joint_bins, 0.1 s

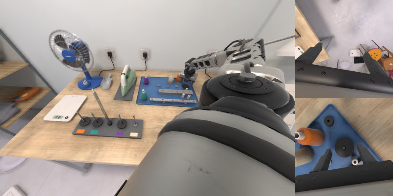R joints 78 93 -115 64 -95 45 65, 249 -754 48, 4 -37 -93, -100 -9 0, 67. L joints -18 128 30 93 126 -94 20, 400 366 396, 0 0 -100, 0 100 0, 110. Torso joints 445. Base. Head -51 45. Camera 91 -63 520, 44 -55 -71, -78 -63 0

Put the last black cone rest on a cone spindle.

125 125 126 126 131 124 128 156 128 128 128 128 128 128 128 255 128 128 128 128 128 128
